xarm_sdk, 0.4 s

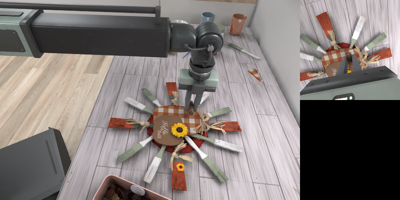R 737 -459 827, -1 0 -100, 80 -60 -1, 17. Camera 361 -790 1350, 37 59 -72, 85 -52 2
arm.set_servo_cartesian([737.3, -459.2, 827.1, -179.5, 0.1, 53.5])
arm.set_gripper_position(135)

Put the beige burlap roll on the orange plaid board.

arm.set_servo_cartesian([737.4, -462.7, 825.8, -179.7, 0.3, 53.5])
arm.set_gripper_position(116)
